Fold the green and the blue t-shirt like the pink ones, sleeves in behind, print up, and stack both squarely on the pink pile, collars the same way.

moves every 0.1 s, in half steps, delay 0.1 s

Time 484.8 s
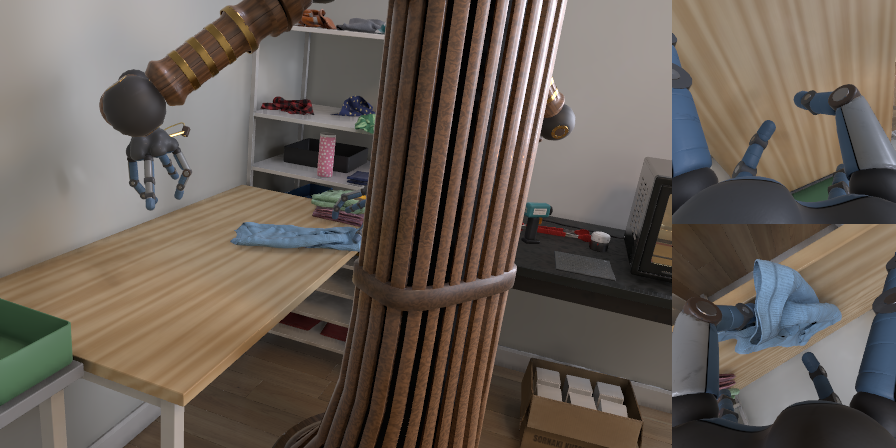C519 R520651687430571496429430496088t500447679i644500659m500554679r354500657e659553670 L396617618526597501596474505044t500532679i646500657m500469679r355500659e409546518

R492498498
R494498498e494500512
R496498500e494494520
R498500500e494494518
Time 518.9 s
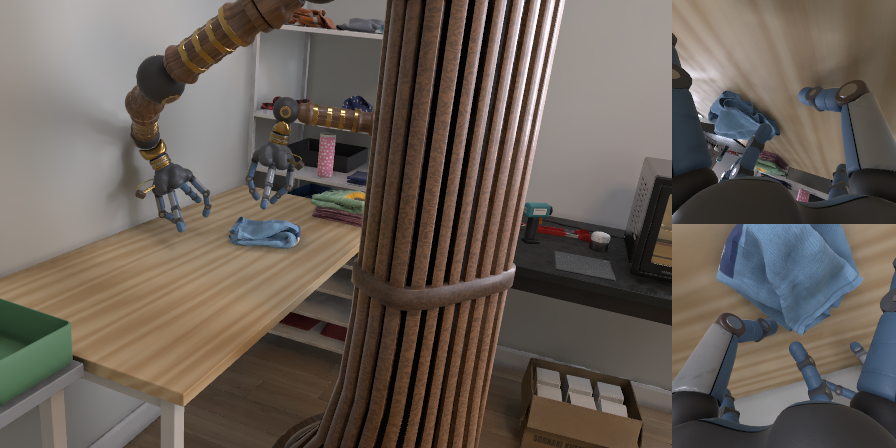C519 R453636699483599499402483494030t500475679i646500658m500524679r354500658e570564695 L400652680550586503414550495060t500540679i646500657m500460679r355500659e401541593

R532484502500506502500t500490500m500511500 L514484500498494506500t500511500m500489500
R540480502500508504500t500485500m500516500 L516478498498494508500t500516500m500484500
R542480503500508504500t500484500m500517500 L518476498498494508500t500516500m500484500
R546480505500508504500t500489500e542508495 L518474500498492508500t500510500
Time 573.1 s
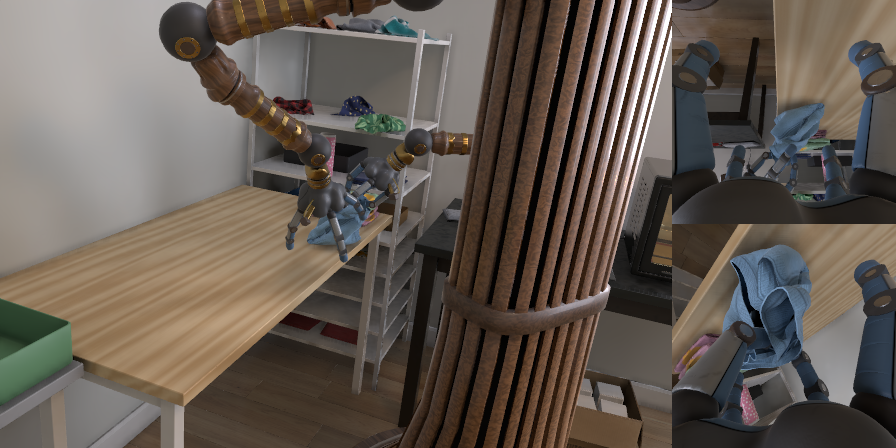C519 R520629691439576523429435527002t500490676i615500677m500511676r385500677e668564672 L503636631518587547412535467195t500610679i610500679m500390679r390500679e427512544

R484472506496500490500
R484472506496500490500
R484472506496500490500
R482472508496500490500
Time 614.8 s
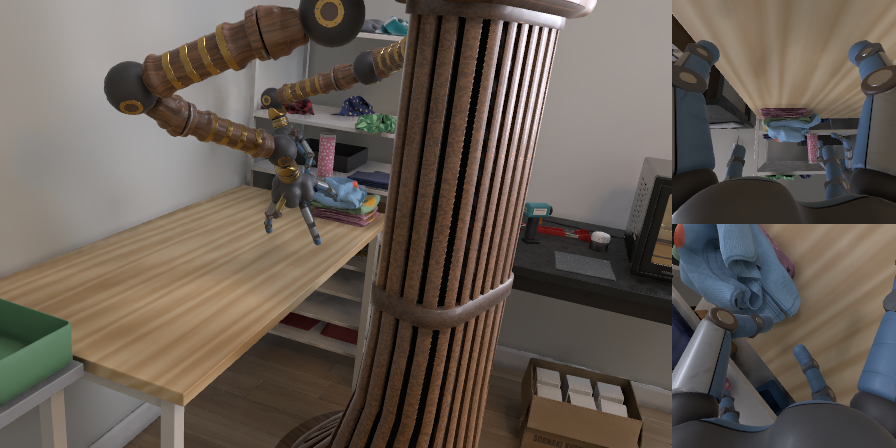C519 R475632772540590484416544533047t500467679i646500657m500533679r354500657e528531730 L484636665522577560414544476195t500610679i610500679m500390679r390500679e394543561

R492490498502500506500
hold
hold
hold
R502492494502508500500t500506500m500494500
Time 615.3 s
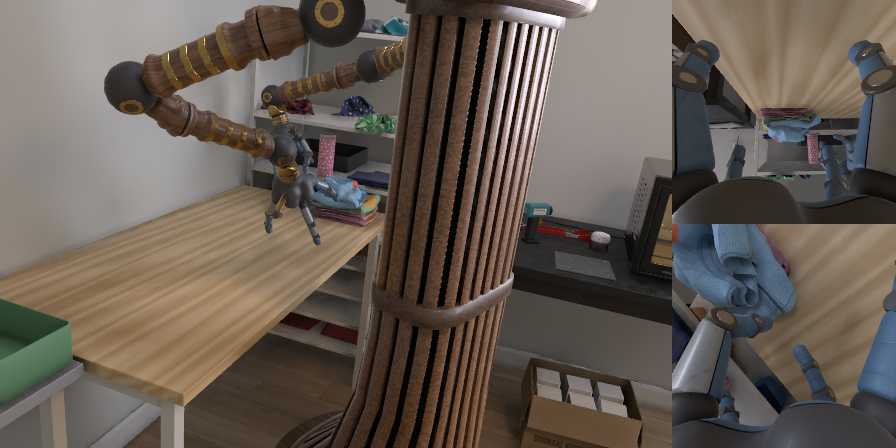C519 R473631772538591485415541534047t500467679i646500657m500533679r354500657e530529731 L484636665522577560414544476195t500610679i610500679m500390679r390500679e394543562

R504486492504516502500t500511500m500489500
R506482494506518502500t500503499i499500501m500494498r501500500
R508480494506520502500t500510495i495500505m500483492r503500503
R506480492506522504500t500503500i501500500m500496500r500500499
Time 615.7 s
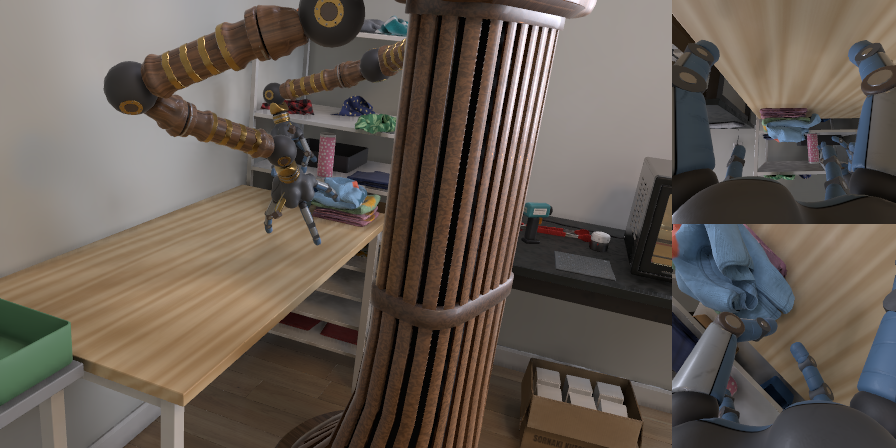C519 R473629771536592484418539543032t500475679i646500657m500526679r354500658e534528733 L484636665522577560414544476195t500610679i610500679m500390679r390500679e394543562

R506480492506522504500t500506498i499500501m500493497r501500501
R506478490504524502500t500510496i497500502m500486493r504500503e518486508
R506478490506524502500t500500502i501500499m500502502r497500497e516486510
R508476492506526504500t500501500i502500498m500498500r496500497
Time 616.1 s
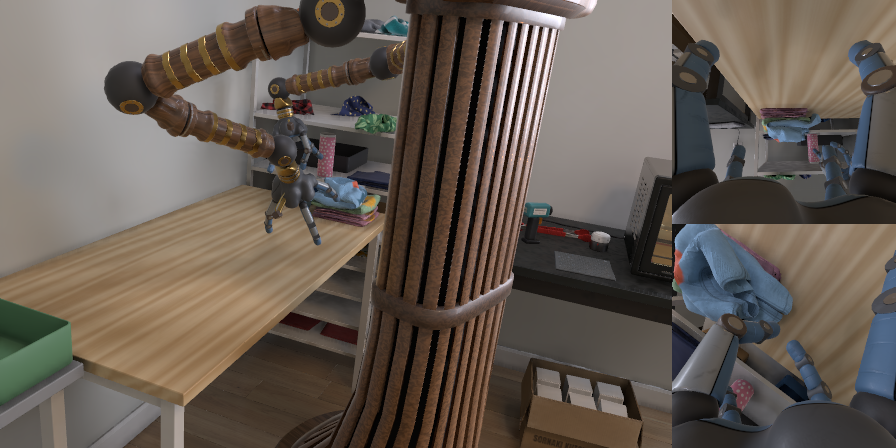C519 R474625770531594483426535558015t500481676i642500661m500516675r359500662e542526737 L484636665522577560414544476195t500610679i610500679m500390679r390500679e394543562

R508476490506526504500t500494504i506500494m500510506r493500494
R510478492506528504500m500506503r495500496
R512478490508528504500r497500497
R514480490508528504500i503500497
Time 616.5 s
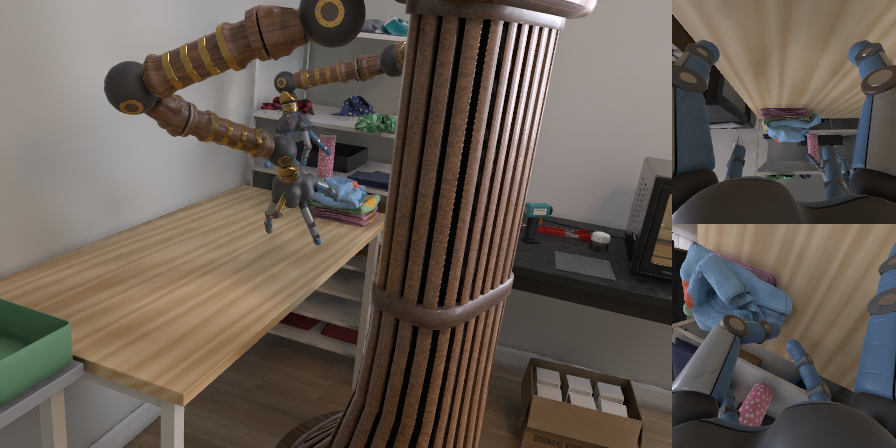C519 R475621769524595482439529574020t500479678i641500662m500519677r355500659e551523740 L484636665522577560414544476195t500610679i610500679m500390679r390500679e394543562

R514480490506528504500i503500497r498500498
R516480490506530502500i503500497
R518482490508530502500i503500498e534490506
R520484490508530504500
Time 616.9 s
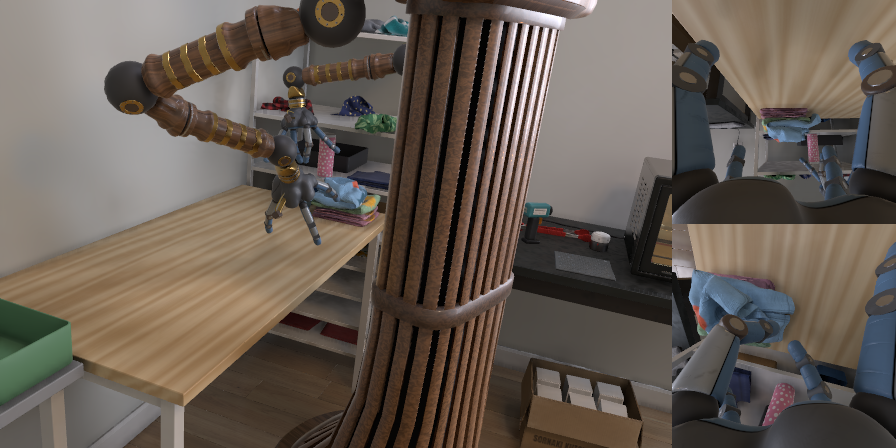C519 R478617767518597484457523587024t500478679i639500664m500521679r356500660e561522742 L485636665522577560414544476195t500610679i610500679m500390679r390500679e394543562

R520484490508530504500i505500496
R522486490508528504500i505500495r497500497
R522486492508528504500i504500496
R524488490506528504500
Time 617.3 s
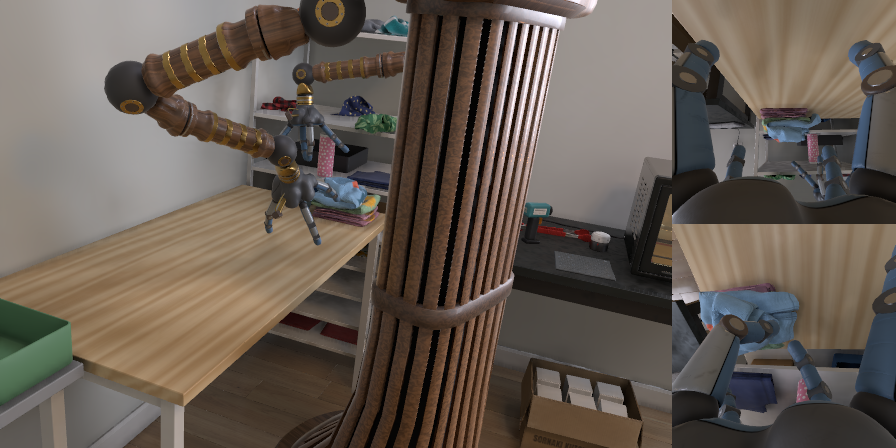C519 R482614766513598486475516595024t500478679i642500661m500521679r356500659e572521744 L485636665522577560414544476195t500610679i610500679m500390679r390500679e394543562

R524490490506528504500i503500497e538498500
R524492490508528502500i503500497e534494500
R524490490508526502500i503500497e534498498
R524492490506526504500i503500497e536504496
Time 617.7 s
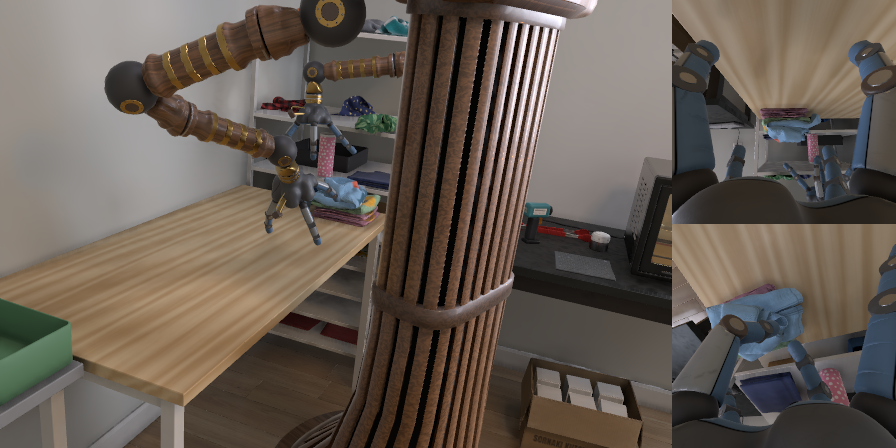C519 R488612764507599491499509600024t500478679i641500662m500521679r356500660e582520744 L485636665522577560414544476195t500610679i610500679m500390679r390500679e394543562

R524492492506524504500i503500497e534502496
R524494492506524502500i506500494e530500496
R524494492506522502500
R520494492506520502500i507500494
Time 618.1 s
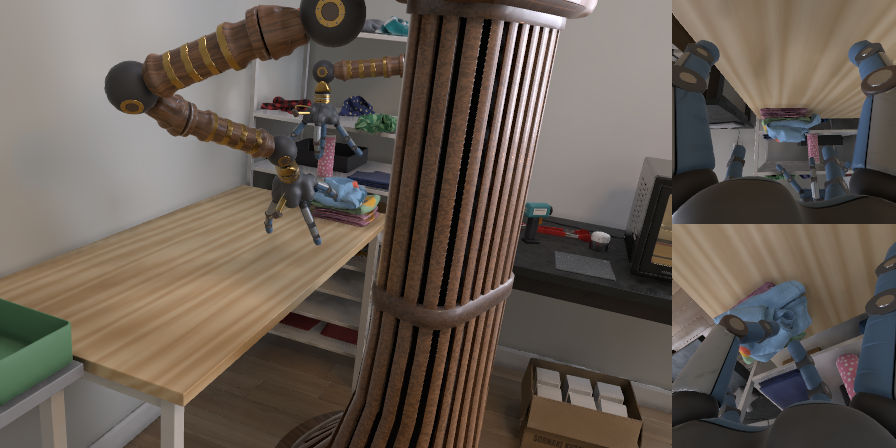C519 R493611763503600495518504598024t500478679i639500664m500521679r356500660e591520743 L485636665522577560414544476195t500610679i610500679m500390679r390500679e394543562

R520494492506520502500
R518496492504518502500i503500497
R516496492504516502500i503500497
R510496494i503500497
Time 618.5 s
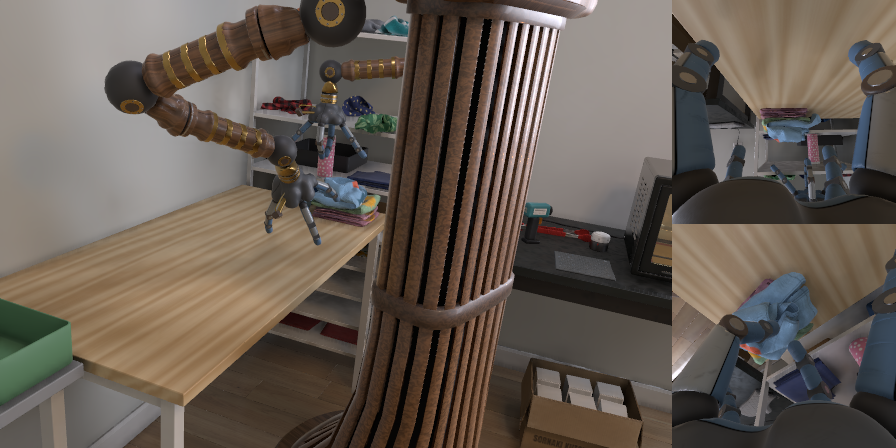C519 R497610762501600499532501595024t500478679i644500660m500521679r356500660e598520742 L484636665522577560414544476195t500610679i610500679m500390679r390500679e394543562

hold
R500498498500500500500
Ri505500496
hold
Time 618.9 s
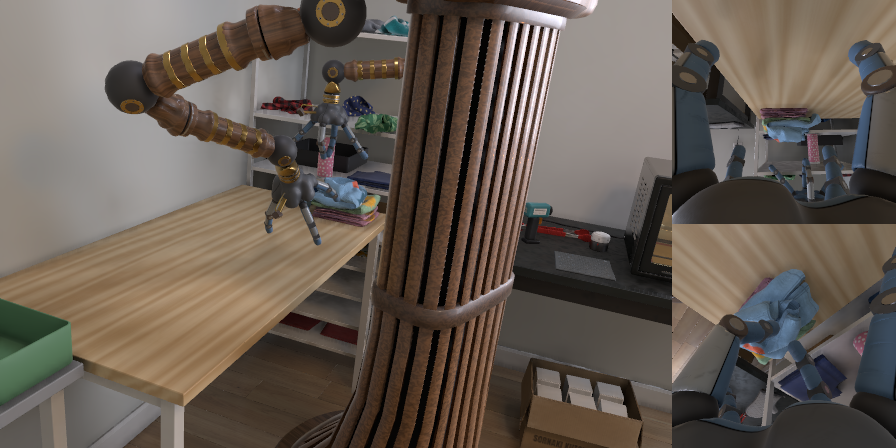C519 R499610762500600500537500593024t500478679i643500660m500521679r356500660e600521742 L485636665522577560414544476195t500610679i610500679m500390679r390500679e394543562

Ri503500497
R500498494t500496500m500504500
R500498490502500498500
R500498488t500495500i499500500m500506500
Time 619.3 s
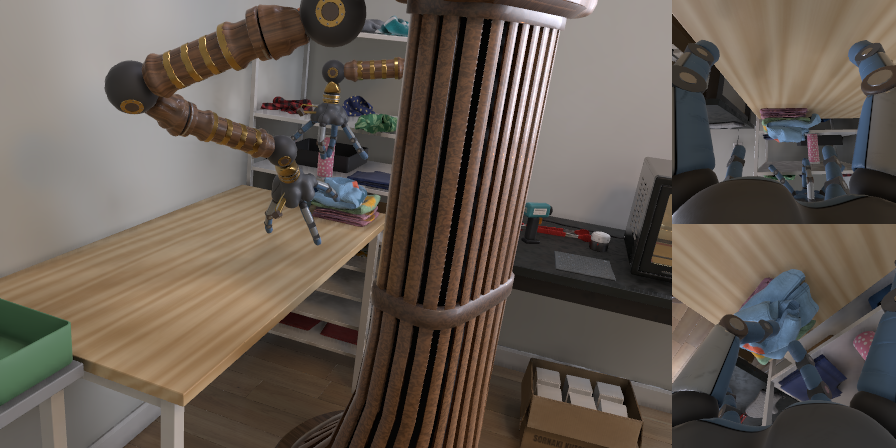C519 R499610762500600500537500593024t500478679i647500657m500521679r356500660e600521742 L484636665522577560414544476195t500610679i610500679m500390679r390500679e394543562

R498498488502500500500t500495500m500506500
R498498486504500500500t500495500m500506500
R500500486t500494500i501500500m500507500
R500500488502500498500i500500501e490494504
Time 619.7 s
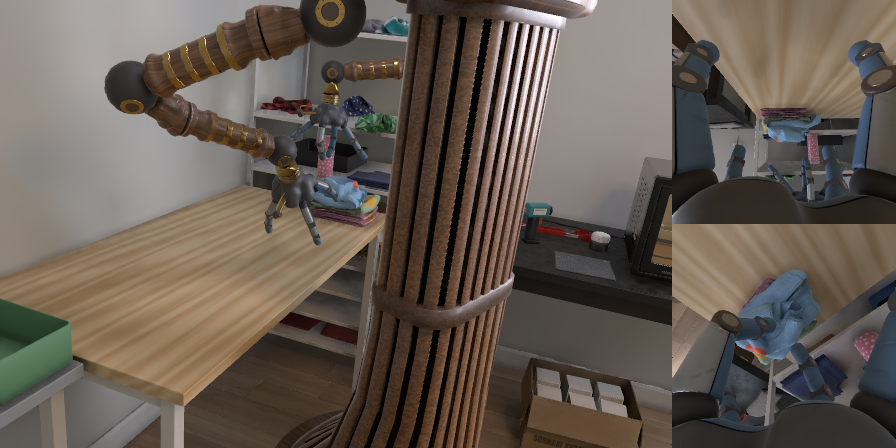C519 R498610760500600501537499593036t500472679i645500657m500528678r356500660e600521742 L484636665522577560414544476195t500610679i610500679m500390679r390500679e394543562

R498500488502500498500t500494500i500500501m500507500
R498498486
R500498486502500500500t500493500m500507500
R500500488504500500500
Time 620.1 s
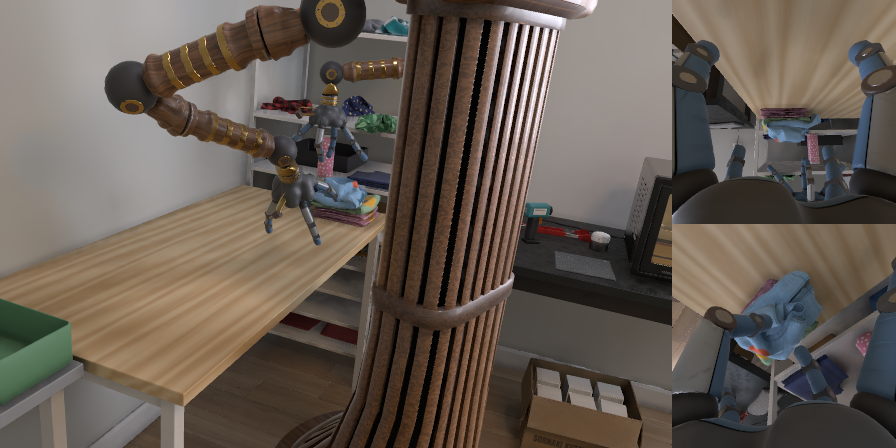C519 R498611758501600503537497593050t500465679i646500657m500535678r356500660e599520742 L484636665522577560414544476195t500610679i610500679m500390679r390500679e394543562

R500502488t500493500m500507500
R500502488502500498500
R500500488t500494500m500507500
R498500488502500498500
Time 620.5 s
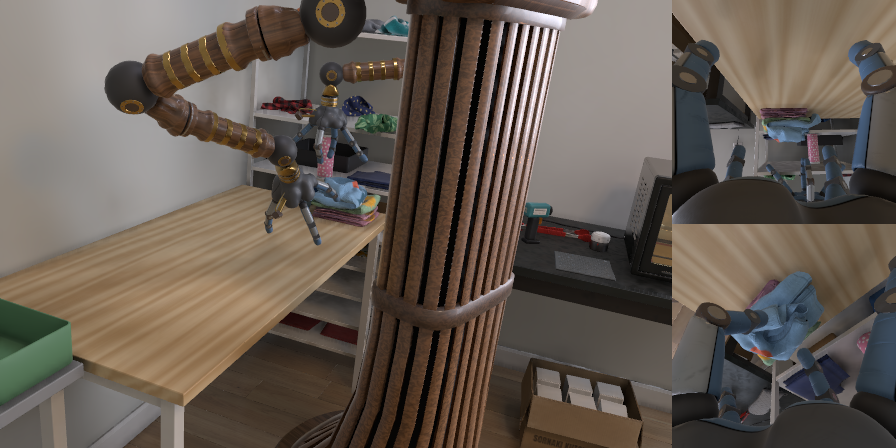C519 R498611756502600505537494593066t500457679i645500658m500542678r356500660e599520742 L485636665522577560414544476195t500610679i610500679m500390679r390500679e394543562

R498500490t500494500m500506500
R500502490502500500500t500495500m500505500
R500502488502500500500t500494500m500506500
R500502488502500500500t500495500
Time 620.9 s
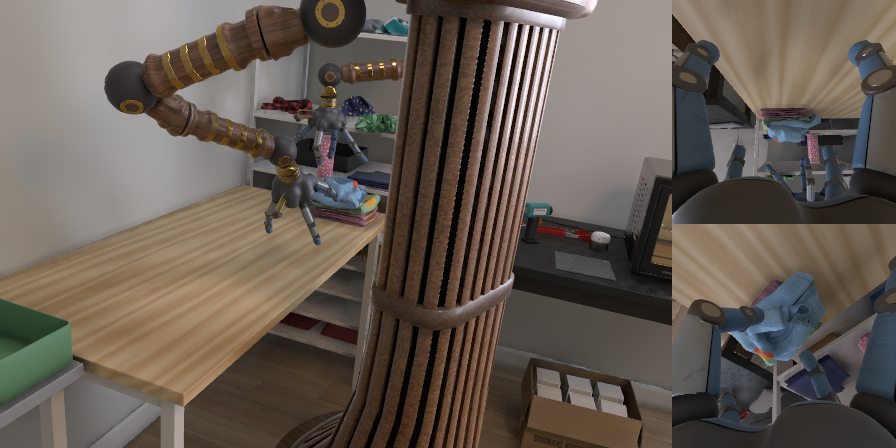C519 R498612754503600507537493593078t500451679i645500658m500549678r356500660e598520742 L484636665522577560414544476195t500610679i610500679m500390679r390500679e394543562

R498502488502500500500t500494500m500506500
R500502488502500498500m500505500
R500502490502500498500t500495500m500506500
R500502490t500496500m500505500
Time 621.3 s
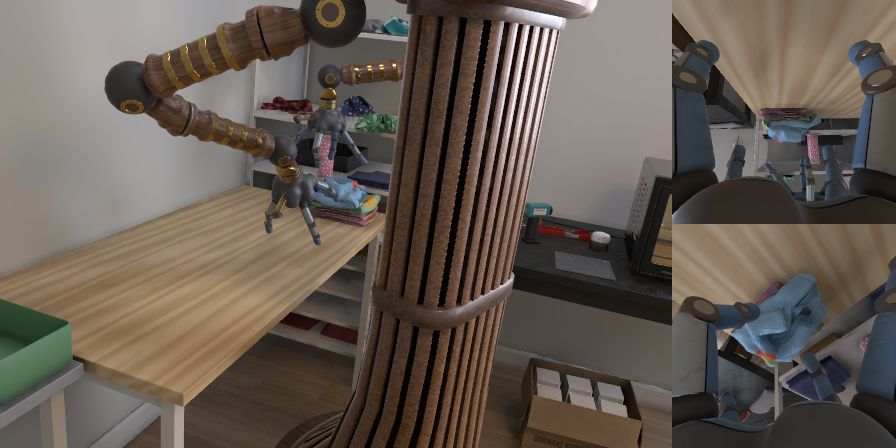C519 R498613752503600508537491593091t500444679i645500658m500555679r356500660e598521742 L485636665522577560414544476195t500610679i610500679m500390679r390500679e394543562

R500502488502500500500t500495500m500506500
R500502490t500495500
R500504490t500495500m500505500
R498504490502500500500t500495500m500505500
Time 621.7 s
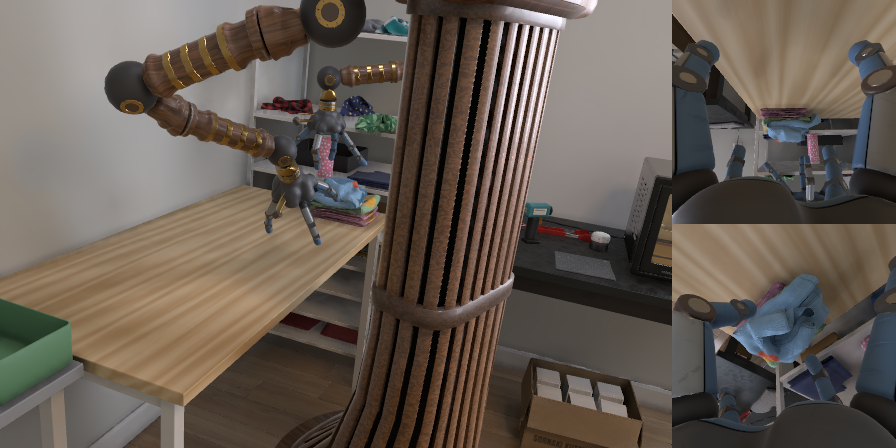C519 R498614750504600509537490592103t500439679i645500658m500561678r356500660e597522742 L485636665522577560414544476195t500610679i610500679m500390679r390500679e394543562

R498502490t500495500m500505500
R500502490502500498500t500496500m500505500
R500504490t500496500m500505500
R498504490t500496500m500505500e490498502
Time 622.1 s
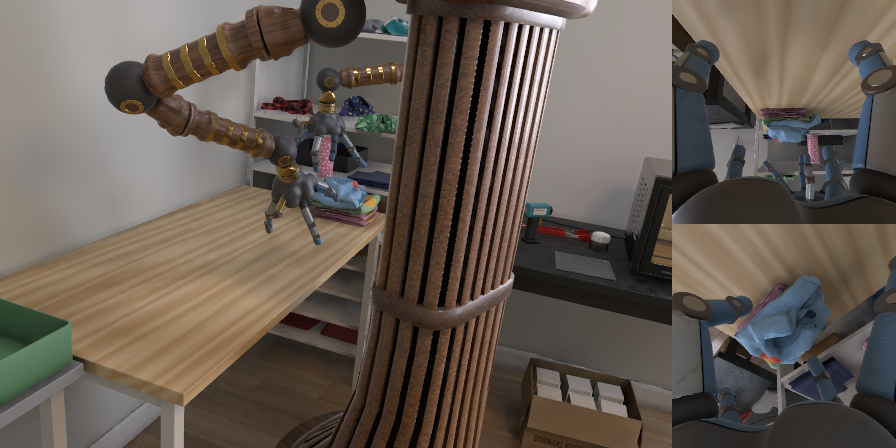C519 R498615749504599510537489592114t500433679i645500658m500566678r356500660e597522742 L485636665522577560414544476195t500610679i610500679m500390679r390500679e394543562

R500502490502500500500t500496500m500505500
R500502490t500496500m500504500
R500506490t500496500m500504500
R500504492t500495500m500504500
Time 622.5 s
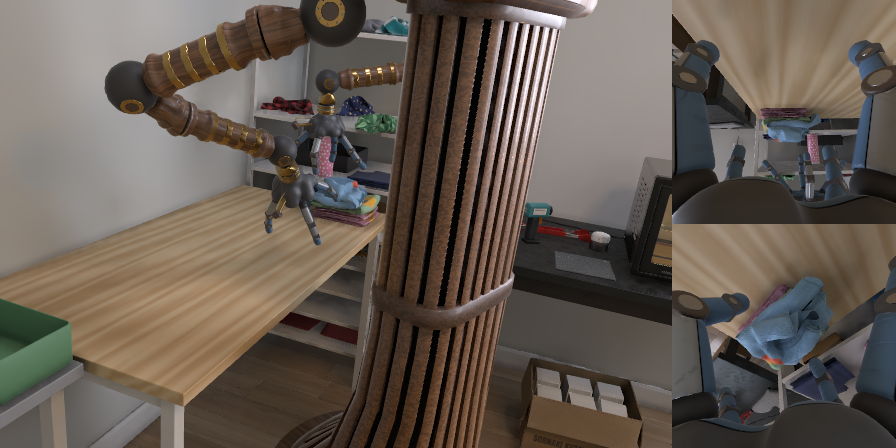C519 R497616747504599511537488592124t500429679i645500658m500572678r356500660e596522742 L484636665522577560414544476195t500610679i610500679m500390679r390500679e394543562

R500504492m500504500
R500504490502500500500t500496500m500504500
R500504490t500497500m500504500
R500504490t500496500m500504500
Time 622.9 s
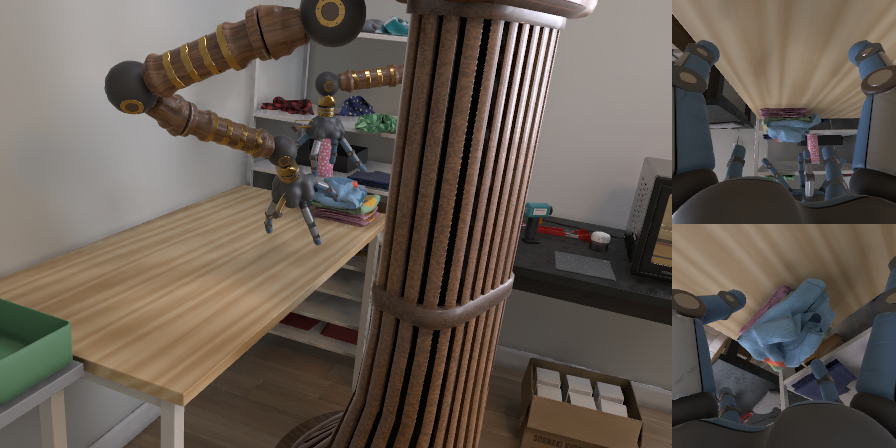C519 R497618746504599512537488592133t500424679i645500658m500576679r356500660e596523742 L485636665522577560414544476195t500610679i610500679m500390679r390500679e394543562

R498504492t500496500m500504500
R498504492502500498500t500496500m500504500
R500506492t500497500m500504500
R500506490t500497500m500504500
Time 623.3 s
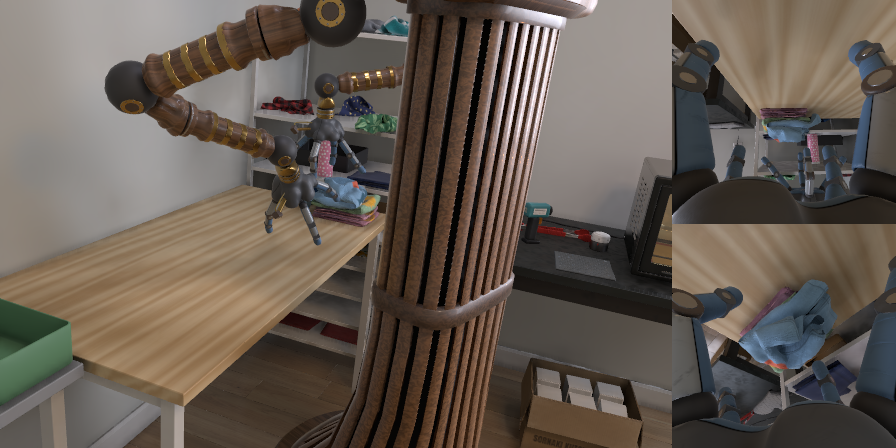C519 R497619745505599512537487592142t500419679i645500658m500580679r356500660e595524742 L485636665522577560414544476195t500610679i610500679m500390679r390500679e394543562

R500506490t500497500
R500506492t500496500m500504500
R500506492
R500504492t500497500m500504500
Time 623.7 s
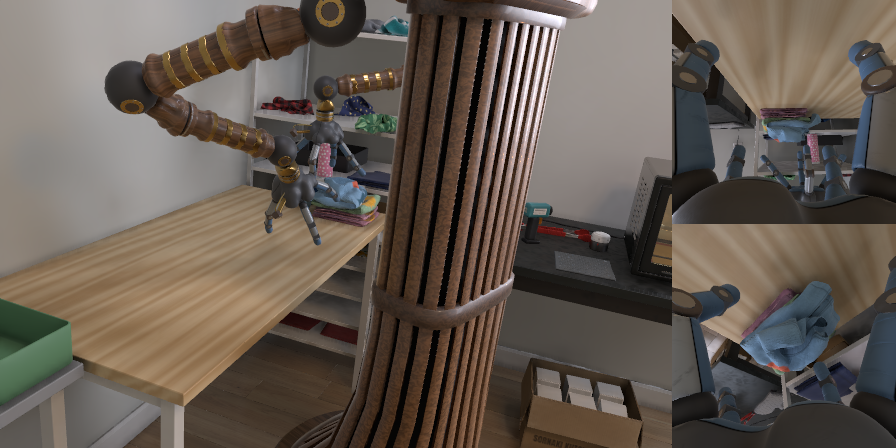C519 R497621743505599513537486592149t500415679i645500658m500584679r356500660e594525741 L484636665522577560414544476195t500610679i610500679m500390679r390500679e394543562

R500504492t500498500
R500506494t500497500m500503500
R500506494m500503500
R500508492t500496500m500504500
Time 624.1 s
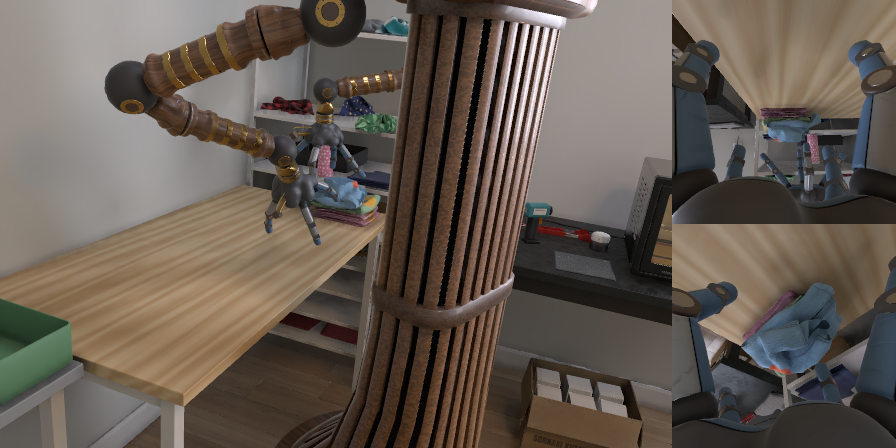C519 R497622742505599513537486592155t500413679i645500658m500587679r356500660e594527741 L485636665522577560414544476195t500610679i610500679m500390679r390500679e394543562

R500510492
R500514492t500496500m500503500e490506500
R500520492t500498500e490508500
R498524492t500497500m500503500e490514498
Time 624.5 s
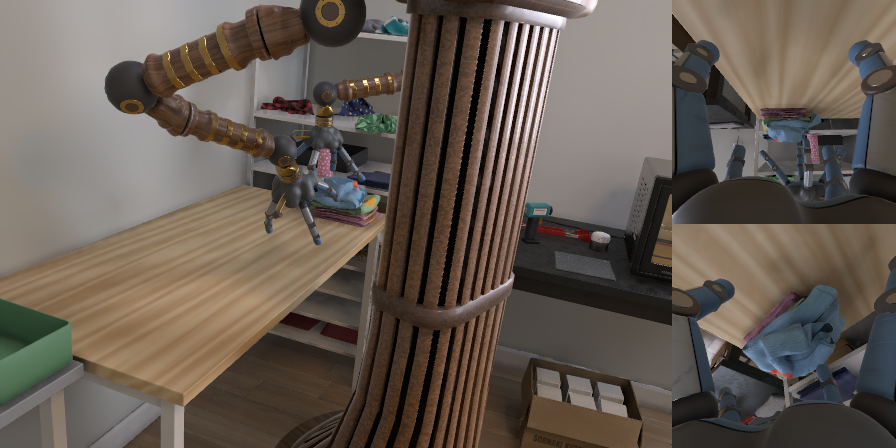C519 R497625741505599513537486592164t500408679i645500658m500591679r356500660e594528741 L485636665522577560414544476195t500610679i610500679m500390679r390500679e394543562

R498524492e490516496
R500524494e492516496
R502522494e492516496
R500520494m500501500e492516496
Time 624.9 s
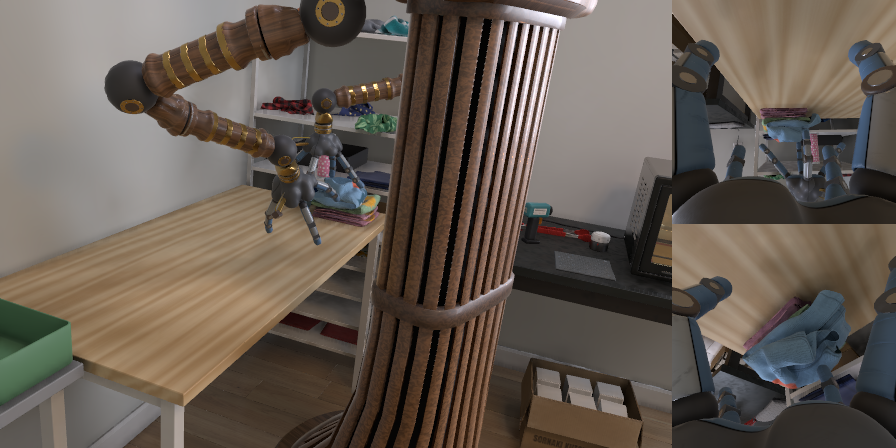C519 R497631740505599513537486592169t500406679i645500658m500594679r356500660e593531740 L484636665522577560414544476195t500610679i610500679m500390679r390500679e394543562

R500516496e492510498
R500514496
R500512496
R500514496
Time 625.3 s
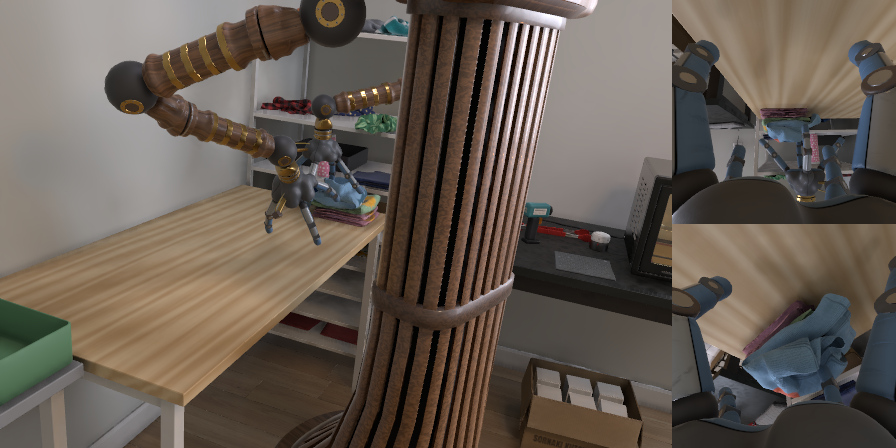C519 R497635740505599513537486592170t500405679i645500658m500594679r356500660e592533739 L484636665522577560414544476195t500610679i610500679m500390679r390500679e394543562

R500512496
R498510496
R498510496
R500508496
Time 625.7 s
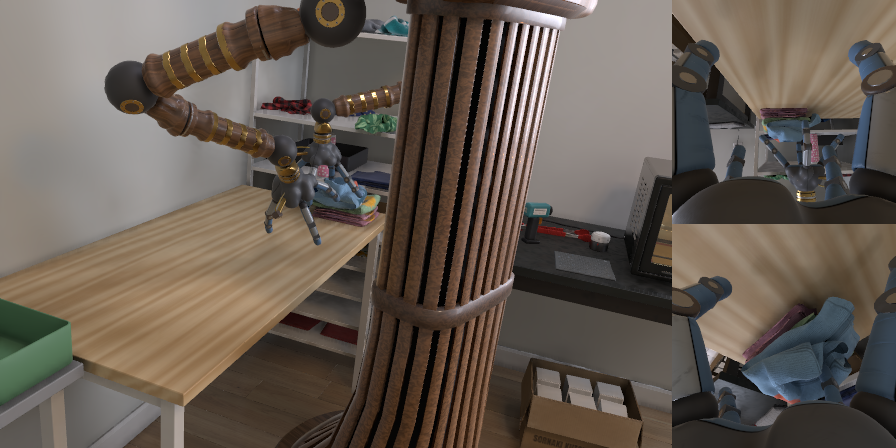C519 R496639740505599513537486592170t500405679i645500658m500594679r356500660e591535739 L485636665522577560414544476195t500610679i610500679m500390679r390500679e394543562

hold
hold
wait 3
R498498498
hold
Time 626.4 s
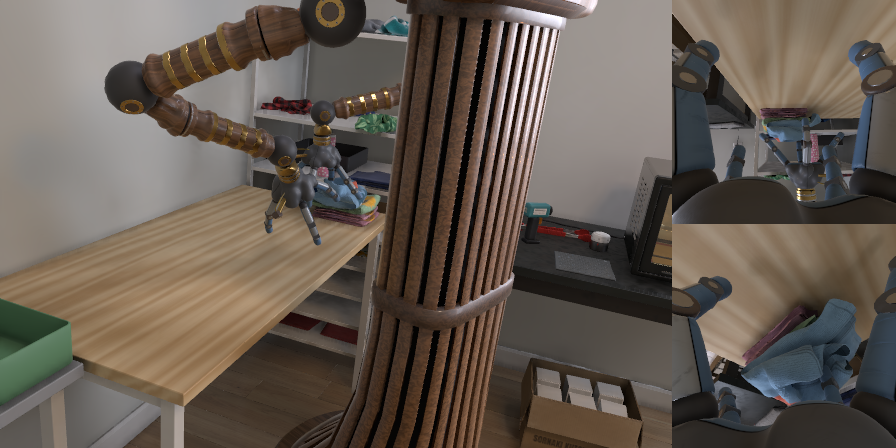C519 R496640739505599513537486592170t500405679i645500658m500594679r356500660e591536739 L485636665522577560414544476195t500610679i610500679m500390679r390500679e394543562

hold
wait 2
R500500494502500500500
R500500490
R502500488
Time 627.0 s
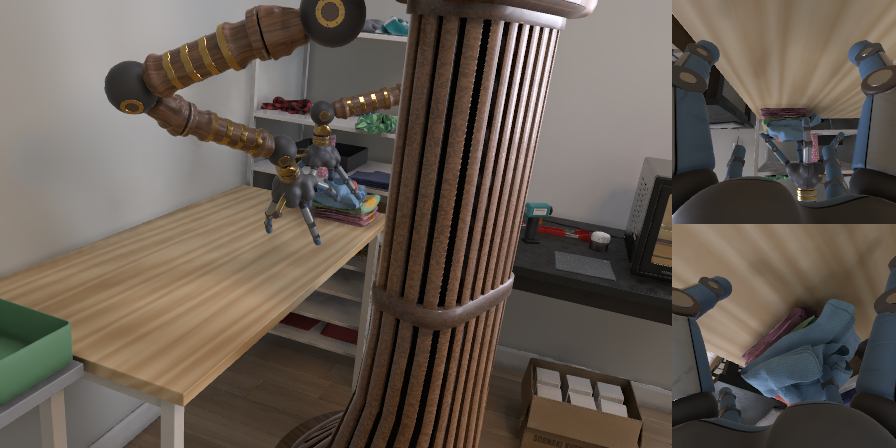C519 R496640739505599513537486592170t500405679i645500658m500594679r356500660e591536738 L485636665522577560414544476195t500610679i610500679m500390679r390500679e394543562

R502500488502500500500
R500500488
R500498488502500498500
R500498488502500498500
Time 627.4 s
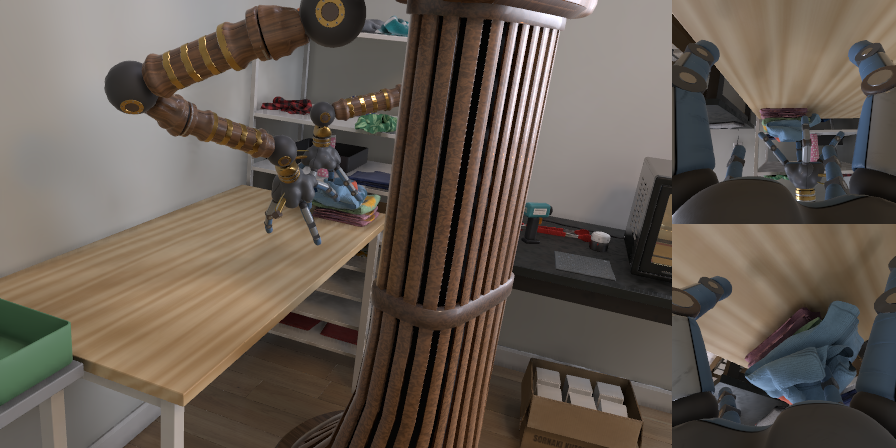C519 R496641737505599514537485592170t500405679i645500658m500594679r356500660e591537738 L485636665522577560414544476195t500610679i610500679m500390679r390500679e394543562

R498500488
R496500488502500500500
R496500488e484498502
R496500488502500498500
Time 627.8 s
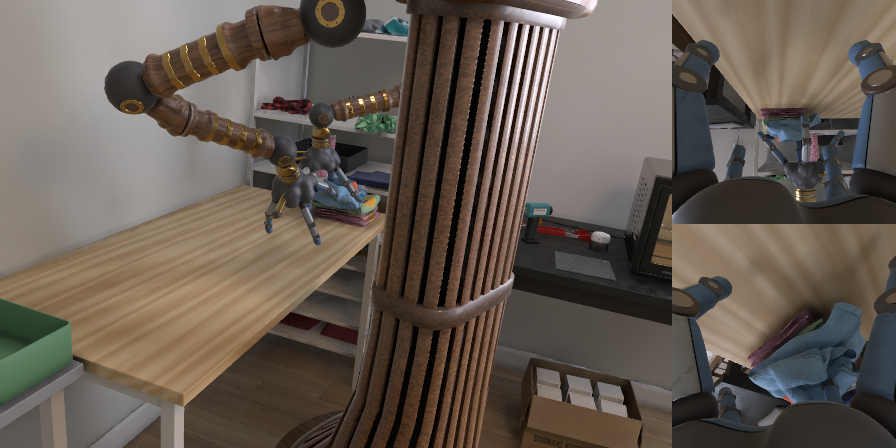C519 R496641735506599515537483592170t500405679i645500658m500594679r356500660e590538738 L484636665522577560414544476195t500610679i610500679m500390679r390500679e394543562

R496498488
R496498486502500500500
R496498486504500500500
R494500486
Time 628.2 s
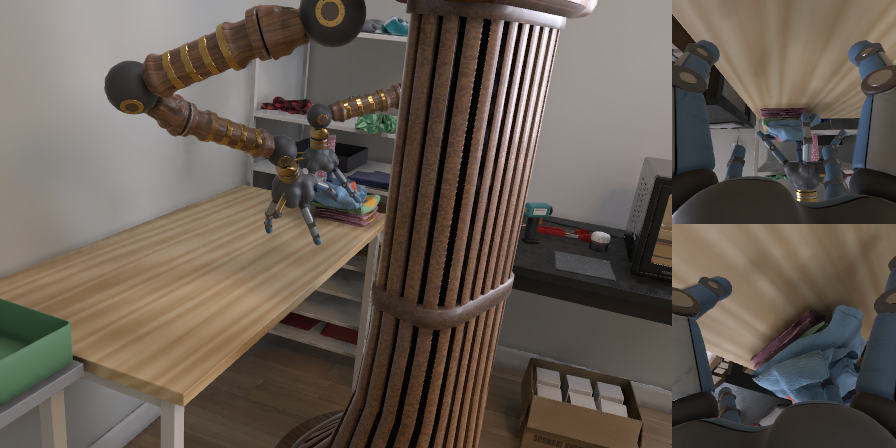C519 R495641733507598517537482591170t500405679i645500658m500594679r356500660e587538738 L484636665522577560414544476195t500610679i610500679m500390679r390500679e394543562

R494500486502500498500
R494498486
R492498486502500500500
R494498488502500500500
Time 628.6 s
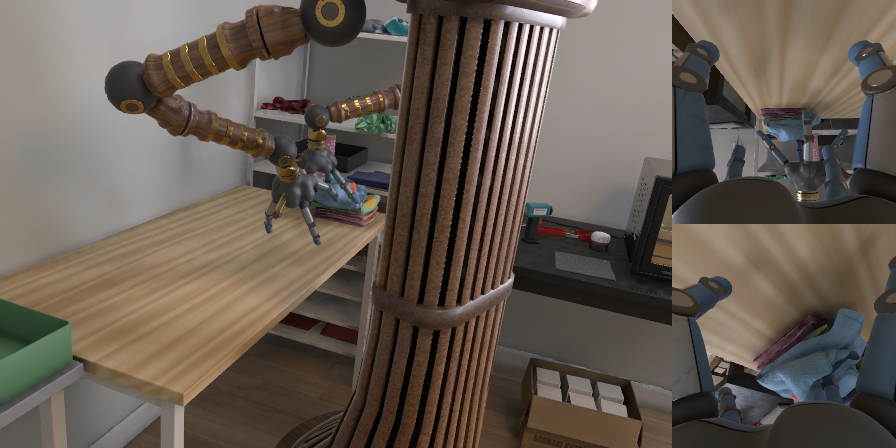C519 R494641731508598518536480591170t500405679i645500658m500594679r356500660e585539738 L485636665522577560414544476195t500610679i610500679m500390679r390500679e394543562

R496496488
R494496488
R494496488
R494498490
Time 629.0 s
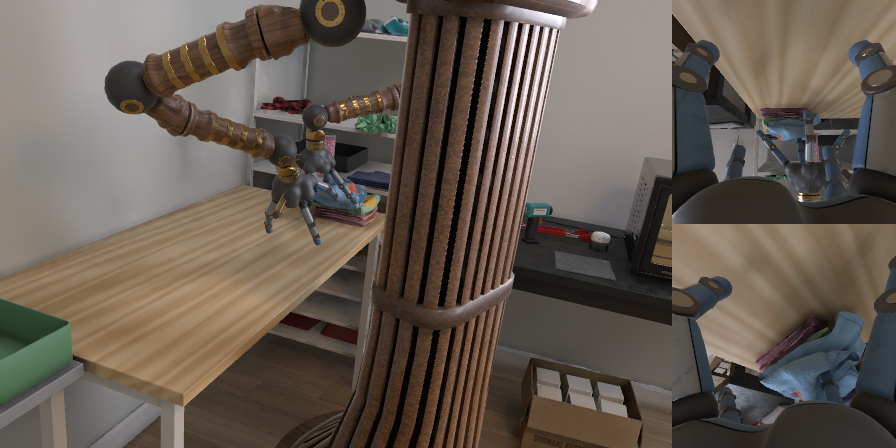C519 R492641728508598519536479591170t500405679i645500658m500594679r356500660e583539738 L484636665522577560414544476195t500610679i610500679m500390679r390500679e394543562

R494498490
R494496490e484496502
R494496492
R494496492
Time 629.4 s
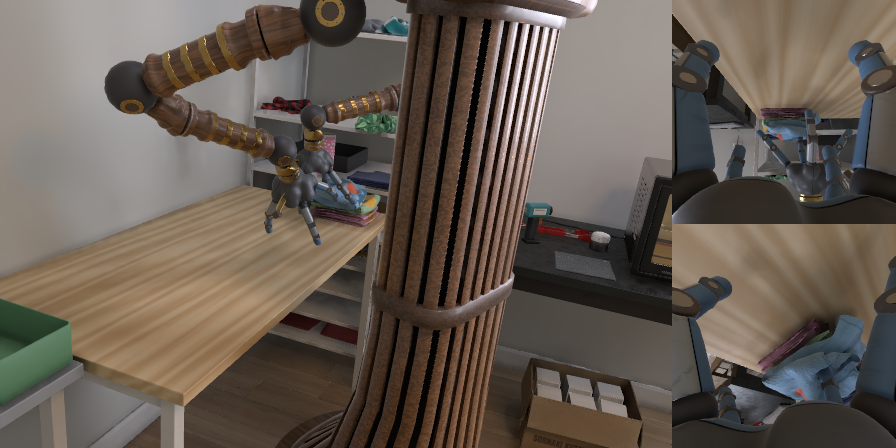C519 R491641726508598519536479591170t500405679i645500658m500594679r356500660e581539738 L484636665522577560414544476195t500610679i610500679m500390679r390500679e394543562

R494496492
hold
hold
hold
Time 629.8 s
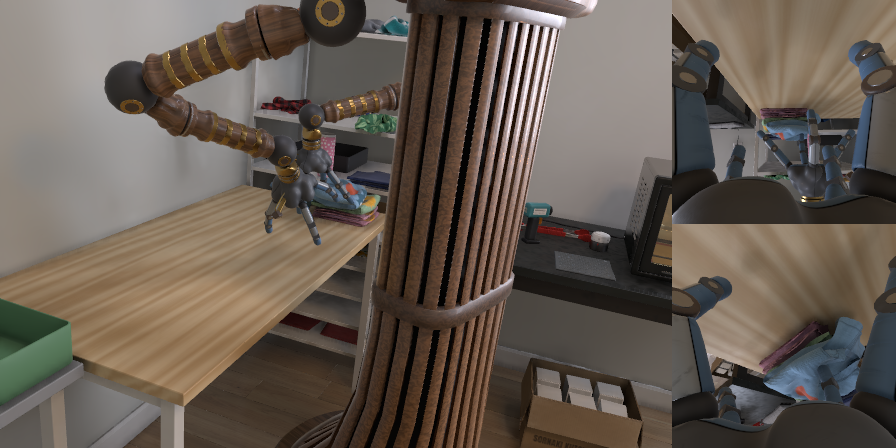C519 R490640725508598519536480591170t500405679i645500658m500594679r356500660e580539738 L484636665522577560414544476195t500610679i610500679m500390679r390500679e394543562

hold
R500488498
R502478500498500502500t500501500m500499500r498500498
R502474500496500502500r497500497
R502474500496500502500r498500498
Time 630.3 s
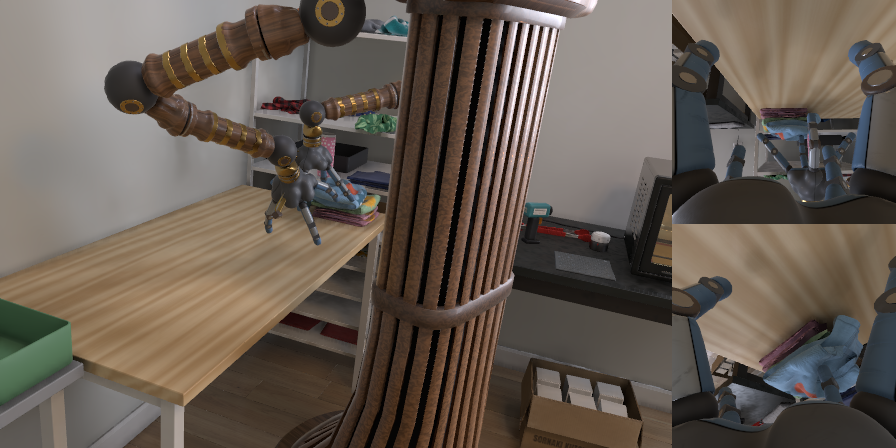C519 R490637726507598518536481591169t500406679i645500658m500594679r357500660e581539738 L484636665522577560414544476195t500610679i610500679m500390679r390500679e394543562

R502476500496500502500t500504501i499500500m500495501r498500498
R500478502496500500500t500502500i501500499m500498500r497500497
R500480502496500500500t500503501i501500499m500495501r497500497e500488506
R500482502496500502500t500500499m500500499e504490504
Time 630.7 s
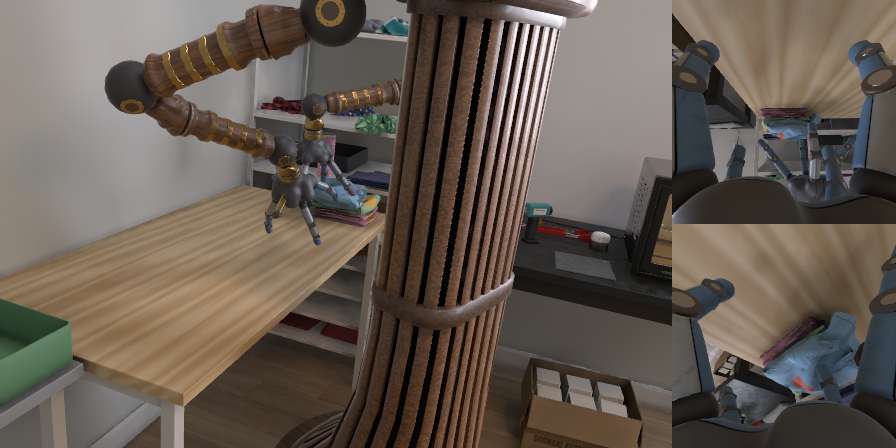C519 R490633726506599515537484592163t500409679i642500661m500591679r358500661e584537739 L485636665522577560414544476195t500610679i610500679m500390679r390500679e394543562

R502484502494500502500t500501500m500497500e508492502
R504484504494500502500t500505500i499500500m500492500r499500499
R502484508496500502500t500501500i503500497m500501500r495500496
R502486508496500502500m500502500
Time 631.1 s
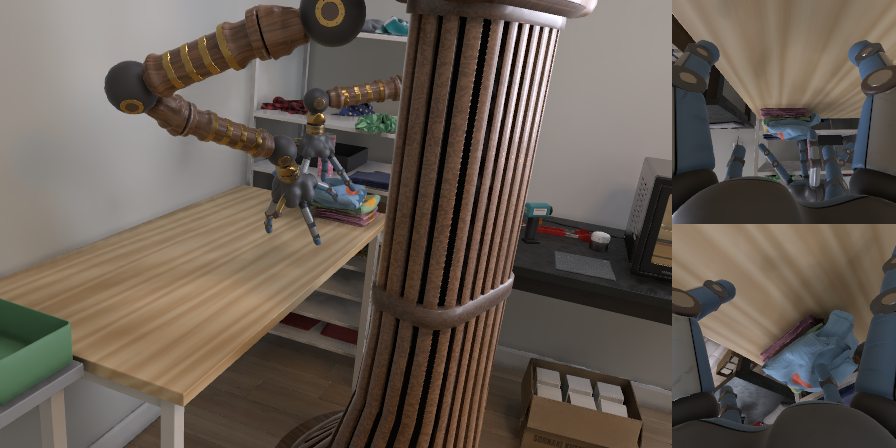C519 R490630727505599511537488592159t500410679i643500661m500588679r359500662e586534740 L484636665522577560414544476195t500610679i610500679m500390679r390500679e394543562

R504486510496500502500i505500496r495500496
R506486512496500502500t500501500i505500496m500500499
R506486516496500502500t500503500i503500497m500495500r499500499
R506486518496500502500t500502500i502500498m500499500r499500499
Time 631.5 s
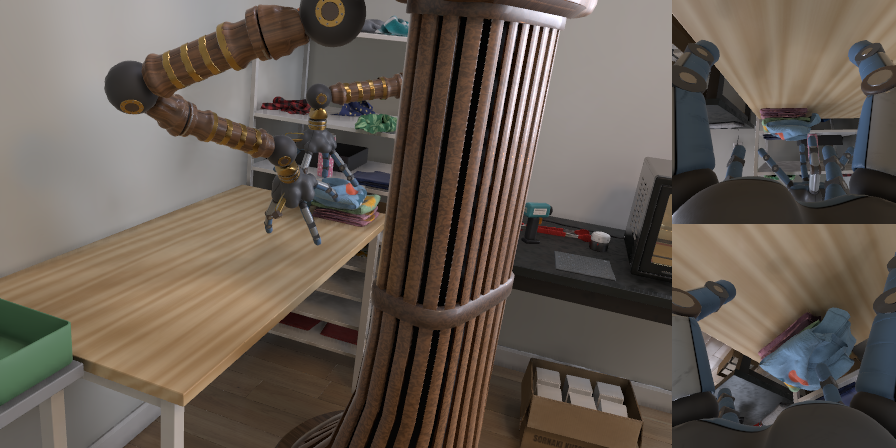C519 R491627730503600507537492593159t500411679i645500659m500589679r355500658e589533740 L484636665522577560414544476195t500610679i610500679m500390679r390500679e394543562

R506488518496500502500t500503500i501500499m500497500
R506488520496500502500i503500497m500499500
R508488522494500502500i502500498m500495500r501500500
R508490522494500502500i503500497m500499500r500500499e508490502
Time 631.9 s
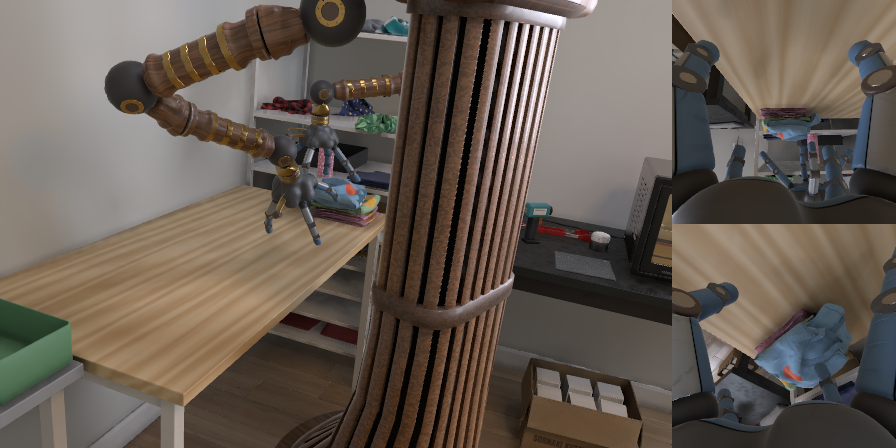C519 R492624735501600504537496593153t500414679i643500660m500586679r354500658e592532740 L484636665522577560414544476195t500610679i610500679m500390679r390500679e394543562

R508492524496502502500t500501500i503500497m500497500r500500499
R508494524496502502500i505500496m500501500r498500499
R506496512r499500500
hold
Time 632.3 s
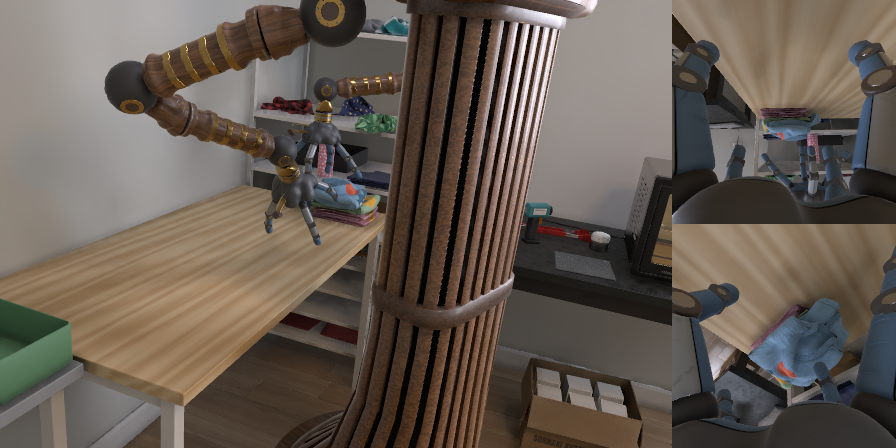C519 R494623740500600500537500593150t500415679i644500659m500584679r353500657e595530740 L484636665522577560414544476195t500610679i610500679m500390679r390500679e394543562

Ri501500499
hold
Rr499500499
R496508494
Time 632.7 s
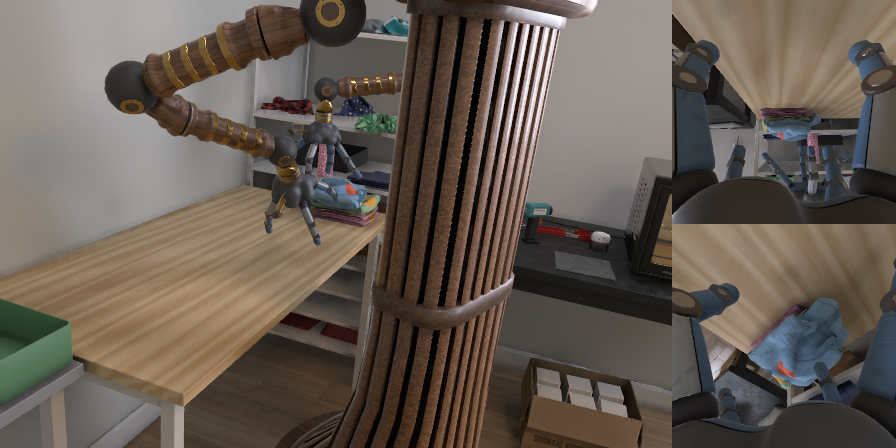C519 R494623740500600500537500593150t500415679i646500657m500585679r355500659e596530740 L484636665522577560414544476195t500610679i610500679m500390679r390500679e394543562

R494520492
R494524492r498500498
R496522494
R496520496
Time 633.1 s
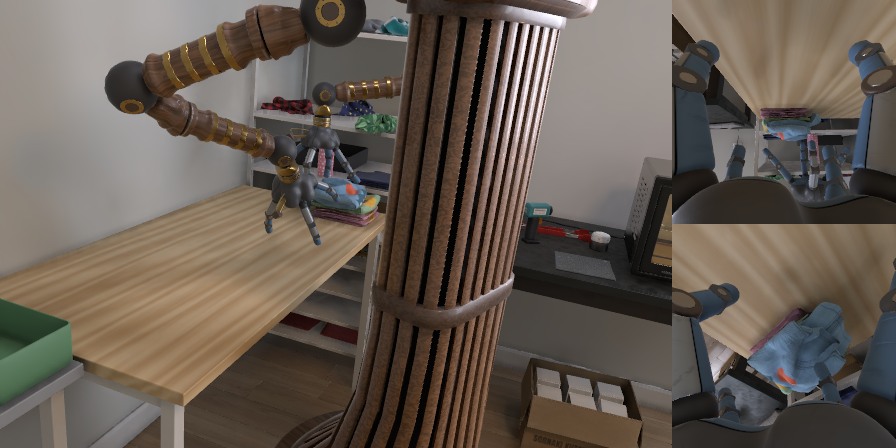C519 R492627739500600500537500593150t500415679i646500657m500585679r356500659e594533739 L484636665522577560414544476195t500610679i610500679m500390679r390500679e394543562

R498520496e488508500
R498518496
R498514496
R498514498
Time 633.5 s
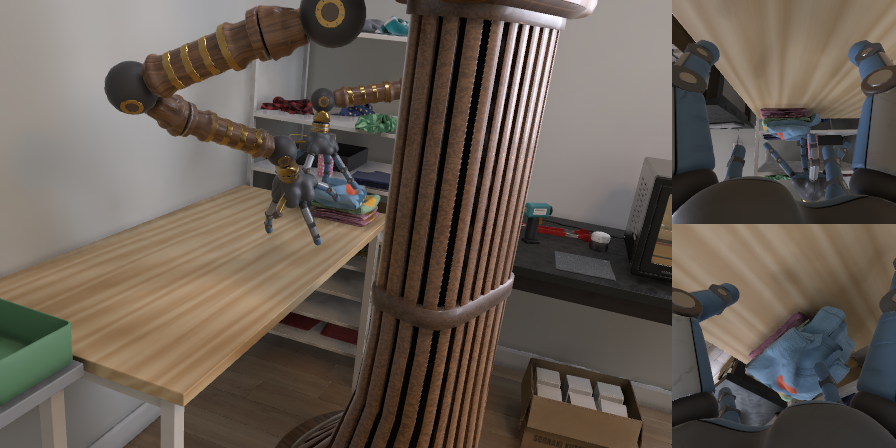C519 R492632739500600500538500593150t500415679i646500657m500585679r356500659e593535739 L485636665522577560414544476195t500610679i610500679m500390679r390500679e394543562

R500516500
R502514502
R502512502
R502508502
